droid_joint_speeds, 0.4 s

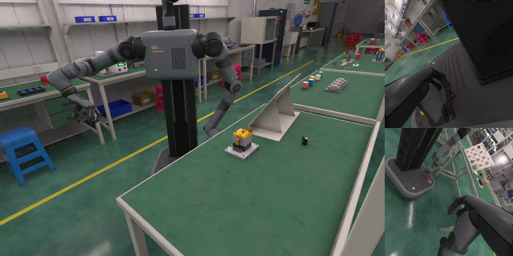R joints -18 68 16 125 98 -82 -82, 399 -367 761, 24 -11 -96, -16 98 -15, 36, tips 17 10 114, 27 82 115, 6 44 74, -13 40 67. L joints -22 32 -70 67 24 8 -35, 30 130 280, 0 0 -100, -29 96 0, 6, tips 17 -29 108, 25 -59 109, 6 -44 66, -13 -42 58. Torso joints 502. Base. Camera 1240 224 1163, -88 -10 -46, -9 100 -5

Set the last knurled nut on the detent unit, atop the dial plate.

[0.00, 0.00, 0.00, 0.00, 0.00, 0.00, 0.00, 0.63, 0.000, 0.000, 0.000, 0.000, 0.000, 0.000, 0.000, 0.000, 0.000, 0.000, 0.000, 0.000, -0.32, 0.24, 0.37, 0.79, -0.21, -0.47, 0.05, 1.00, 0.000, 0.000, 0.000, 0.000, 0.000, 0.000, 0.000, 0.000, 0.000, 0.000, 0.000, 0.000, 0.000, 0.000, 0.000, 0.000]
